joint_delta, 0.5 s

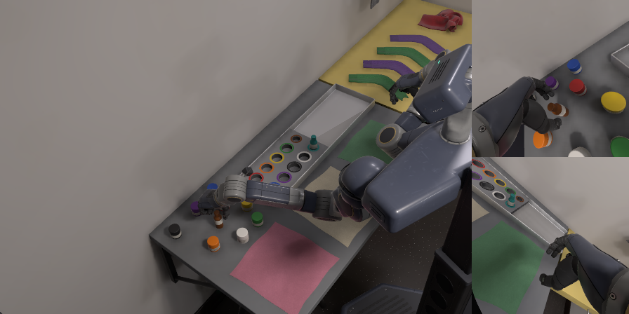R joints -21 57 65 107 -19 -115 -74, 475 -293 980, 0 0 -100, 92 40 0, 46, tips 15 16 124, 24 77 125, 7 77 125, -10 40 66, -22 39 59. L joints -3 38 57 92 -13 -80 -33, 486 468 875, 0 0 -100, -89 -45 0, 50, tips 15 -14 124, 24 -79 126, 6 -79 125, -10 -40 66, -22 -39 60. Torso joints 581. Base. Camera -513 774 2207, 64 -26 -72, -47 -87 -11

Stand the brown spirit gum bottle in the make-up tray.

R500500500500500500500501t500499500i500500500r500500500l500500499 L483469527474521553498501t500500500i500499500m500500500l501500499 B500500500
